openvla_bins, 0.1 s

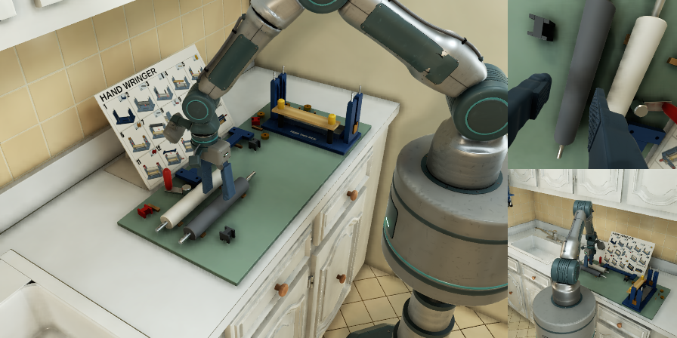R -114 48 1220, 2 80 59, -84 -31 45, 52. Base. Camera 852, -2 -80 -60

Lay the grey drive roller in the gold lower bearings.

129 134 134 128 128 128 148 128 128 128
